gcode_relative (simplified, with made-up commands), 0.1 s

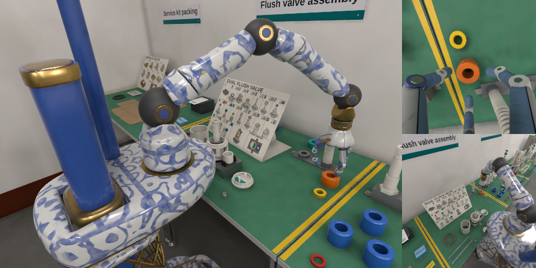R 549 -265 78, -2 0 -100, 67 74 -1, 72, tips 0 -44 146, 38 22 147, -39 22 147. Base. Camera -211 -572 593, 51 73 -45, 79 -60 -8

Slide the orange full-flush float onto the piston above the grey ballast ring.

G91 G1 X0.1 Y0.3 Z-2.8 A0.0 B0.0 C0.0 S73.0
